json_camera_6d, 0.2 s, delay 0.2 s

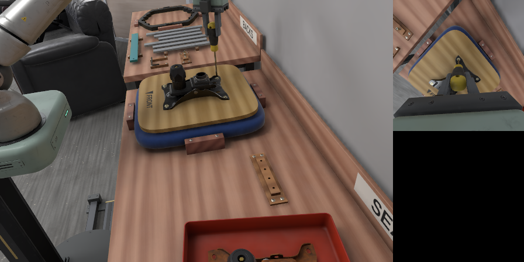R 57 -343 1094, 11 81 58, 86 22 -47, 31. Base. Camera 624, -11 -81 -58
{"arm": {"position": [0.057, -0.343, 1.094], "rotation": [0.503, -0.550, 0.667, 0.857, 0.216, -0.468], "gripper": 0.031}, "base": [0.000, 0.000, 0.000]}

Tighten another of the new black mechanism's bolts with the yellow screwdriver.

{"arm": {"position": [0.058, -0.343, 1.094], "rotation": [-0.411, -0.493, 0.767, 0.905, -0.325, 0.276], "gripper": 0.021}, "base": [0.000, 0.000, 0.000]}
